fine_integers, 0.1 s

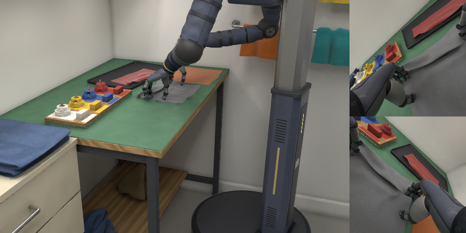R 454 -91 15, 0 0 -100, 98 20 0, 43, tips 15 18 124, 21 76 125, 4 76 125, -12 77 122, -28 79 109. L 416 119 15, 0 0 -100, -98 -20 0, 43, tips 15 -18 124, 21 -76 126, 4 -76 125, -13 -77 122, -27 -78 109. Base. Camera -512 1481 596, 49 -79 -38, -85 -53 0
45366,-9052,1522,19855,24299,51,4312,1533,1796,12409,2070,7647,12513,431,7569,12526,-1221,7670,12183,-2750,7872,10915,41590,11857,1518,-24284,19844,18,4324,1483,-1788,12427,2100,-7616,12552,386,-7608,12514,-1294,-7653,12200,-2748,-7828,10942,0,0,0

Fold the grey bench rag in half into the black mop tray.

45349,-9060,1346,19875,24322,4,4208,1533,1893,12408,2087,7471,12513,432,7465,12526,-1221,7486,12183,-2750,7673,10915,41590,11856,1310,-24311,19865,64,4341,1492,-1773,12428,2100,-7515,12552,355,-7641,12548,-1294,-7353,12200,-2748,-7628,10942,1,0,3
